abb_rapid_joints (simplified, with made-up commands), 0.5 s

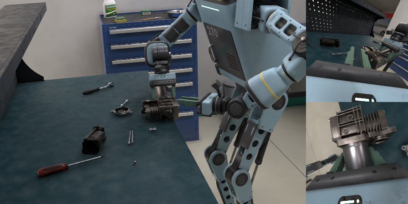R joints 64 18 -72 108 -131 76 3, 386 58 50, 10 44 -89, 97 -24 -1, 70. L joints 24 84 -54 114 -130 -40 6, 404 312 143, 71 -70 0, -70 -71 -2, 18. Torso joints 468. Base. Camera 969 1721 697, -29 -89 -34, -95 32 -5
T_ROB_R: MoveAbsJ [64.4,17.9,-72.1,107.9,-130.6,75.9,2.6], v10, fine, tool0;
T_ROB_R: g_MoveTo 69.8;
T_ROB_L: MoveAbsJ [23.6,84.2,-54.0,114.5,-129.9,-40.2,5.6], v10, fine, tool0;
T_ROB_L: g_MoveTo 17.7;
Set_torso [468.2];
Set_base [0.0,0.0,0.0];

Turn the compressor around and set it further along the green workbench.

T_ROB_R: MoveAbsJ [62.3,14.9,-70.0,115.3,-144.5,85.4,27.5], v80, fine, tool0;
T_ROB_R: g_MoveTo 59.7;
T_ROB_L: MoveAbsJ [23.4,84.0,-54.2,114.3,-130.0,-40.3,5.5], v10, fine, tool0;
Set_torso [469.2];
Set_base [0.1,0.1,0.0];
